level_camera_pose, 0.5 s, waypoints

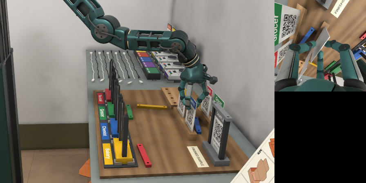R 222 500 1185, -1 100 0, -99 -1 -15, 28, tips 0 -23 153, 19 11 152, -19 11 152. Base. Camera 633, 2 36 93, 100 -5 0
R555625546499600500401499485028t500500500i500500500m500500500 B500500500

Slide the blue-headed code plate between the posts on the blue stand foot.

R555637546500600500401500485029
